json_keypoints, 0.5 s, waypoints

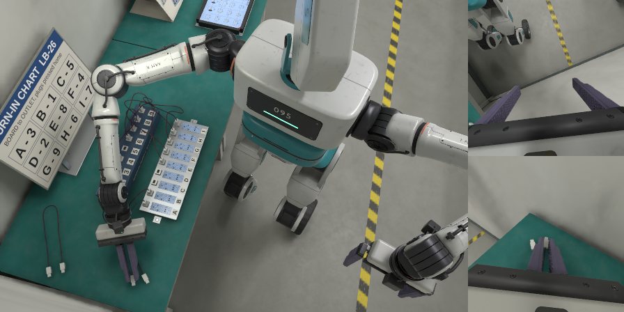R 656 -177 37, 58 50 -65, 66 -75 1, 12. L 363 376 259, 0 0 -100, 0 100 0, 128. Base. Camera 646 137 1183, -37 -20 -91, -51 86 2
{"right": {"points": [586.9, -236.9, 115.3, 645.5, -165.3, 37.2, 666.4, -189.4, 37.3]}, "left": {"points": [362.8, 376.0, 378.8, 362.7, 450.0, 258.8, 362.7, 302.0, 258.8]}, "base": [0.0, 0.0, 0.000]}

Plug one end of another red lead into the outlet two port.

{"right": {"points": [531.4, -236.6, 185.0, 561.7, -194.2, 76.5, 579.3, -203.1, 79.8]}, "left": {"points": [362.5, 376.1, 379.2, 362.5, 450.1, 259.2, 362.5, 302.1, 259.2]}}
